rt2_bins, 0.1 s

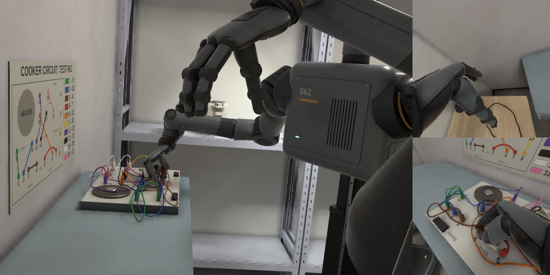R 215 -614 55, -4 52 -85, 98 -15 -14, 0, tips 9 39 122, 24 54 125, 6 45 64, -14 42 57. L 547 185 416, 0 0 -100, -100 0 0, 96, tips 17 13 122, 29 -106 123, 6 -107 125, -18 -107 121. Base. Camera 878 639 468, -55 -82 -17, -84 54 8

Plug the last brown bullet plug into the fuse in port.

0 128 128 128 128 128 128 237 127 120 130 128 136 130 128 128 129 128 127 129 128 128 128 128 128 128 0 128 128 128 128 128 128 128 128 128 128 128 128 128 128 128
